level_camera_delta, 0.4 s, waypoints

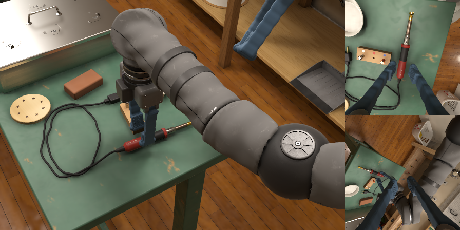R 144 467 592, -51 71 -49, -1 -57 -82, 24. L -36 702 604, 1 100 0, 47 0 -88, 31. Camera 1627, 3 73 68, 100 -4 0

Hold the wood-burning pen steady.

R500500500 L500532500500500500500
